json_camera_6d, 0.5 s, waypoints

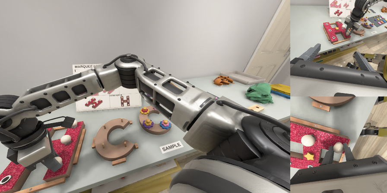R -291 211 313, 1 85 53, 72 36 -60, 31. L -449 206 14, 23 6 97, 96 14 -24, 110. Base. Head -44 32. Camera 404, 0 -85 -52
{"right": {"position": [-0.291, 0.211, 0.313], "rotation": [0.697, -0.381, 0.607, 0.717, 0.362, -0.596], "gripper": 0.031}, "left": {"position": [-0.449, 0.206, 0.014], "rotation": [0.153, -0.988, 0.021, 0.961, 0.144, -0.236], "gripper": 0.110}, "base": [0.000, 0.000, 0.000], "head": [-0.770, 0.550]}

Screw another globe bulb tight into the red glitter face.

{"right": {"position": [-0.292, 0.205, 0.309], "rotation": [0.703, -0.378, 0.602, 0.711, 0.365, -0.601], "gripper": 0.043}, "left": {"position": [-0.449, 0.206, 0.014], "rotation": [0.153, -0.988, 0.021, 0.961, 0.144, -0.236], "gripper": 0.110}, "base": [0.000, 0.000, 0.000], "head": [-0.772, 0.550]}
